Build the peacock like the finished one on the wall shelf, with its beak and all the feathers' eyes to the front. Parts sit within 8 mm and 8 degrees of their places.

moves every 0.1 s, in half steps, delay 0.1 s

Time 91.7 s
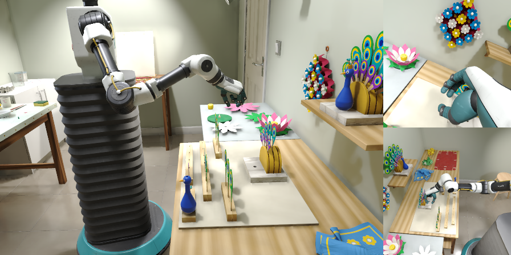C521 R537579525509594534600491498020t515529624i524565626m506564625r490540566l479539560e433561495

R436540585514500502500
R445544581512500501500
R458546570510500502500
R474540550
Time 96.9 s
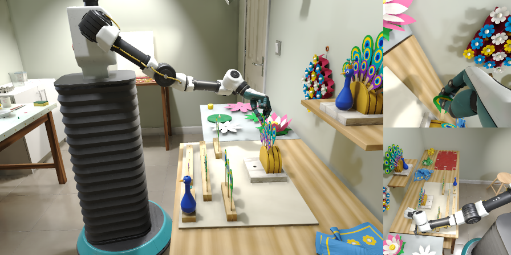C521 R574600540510583445599488500000t515539624i524549625m507551625r490543556l478542551e467551556

R497498495499502498500
R499500489496504497500
R500502487496506497500
R498500488
R498504479499502498500
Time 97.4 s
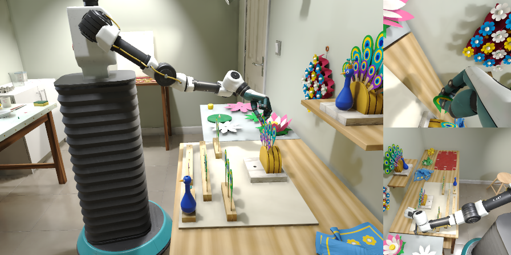C521 R574601538510582443599487498000t515539624i524549625m507551625r490543556l478542551e468550555

R497512468
R497514461
R497514463
R497506477
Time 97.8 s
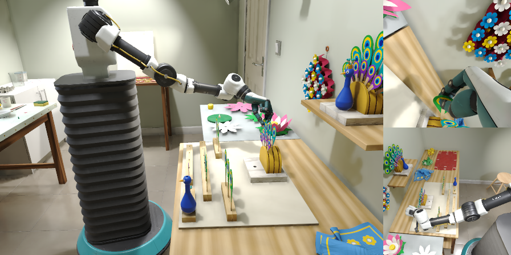C521 R574603532510581443599486498000t515539624i524549625m507551625r490543556l478542551e468551552

hold
hold
hold
R497502486
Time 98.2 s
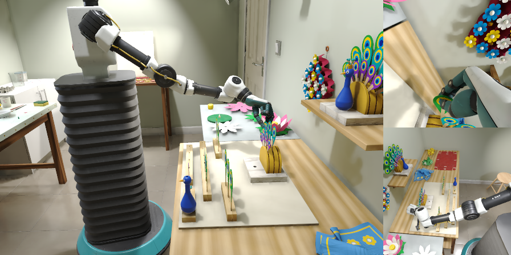C521 R574605529510581443599486498000t515539624i524549625m507551625r490543556l478542551e468551551

R497508472
R498508474
hold
hold
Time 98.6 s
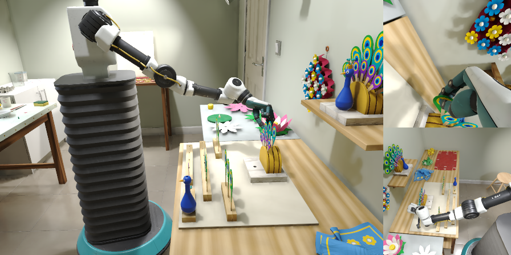C521 R574606525510582443599486498000t515539624i524549625m507551625r490543556l478542551e468551549

hold
R496496497t502509497i498496498m499497498
Rt501500500i500499500m500499500
Rt500498500i500502500m500502500
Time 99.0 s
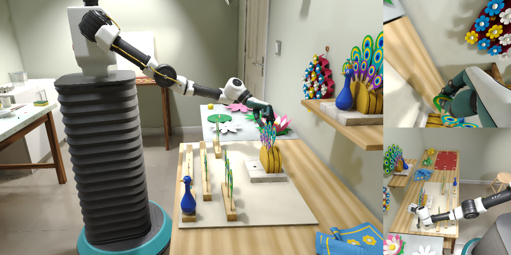C521 R574606525510581443599486498000t515539624i524550625m506552625r490543556l478542551e468551549

Rt500496500i500504500m500504500
R496496502t499490500i501515501m500513500r500499502l500499502
R496492509t500490500i500513500r500499504l500499504
R496484527t500495500m500508500r500499503l500499503
